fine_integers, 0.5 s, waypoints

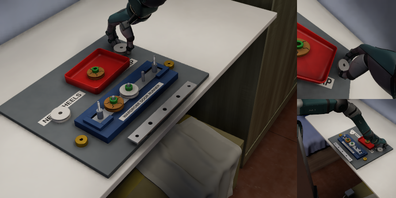R 242 -632 27, 1 -4 -100, 26 -97 4, 40, tips 15 21 124, 23 76 125, 7 76 125. Base. Camera 600 249 639, -34 -68 -65, -88 47 -3
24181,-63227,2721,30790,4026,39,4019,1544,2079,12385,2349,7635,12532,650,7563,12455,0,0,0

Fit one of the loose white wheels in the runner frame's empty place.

24181,-63227,4121,30823,4112,84,2520,1543,2927,12236,2355,7028,12431,656,7085,12449,6,0,-1
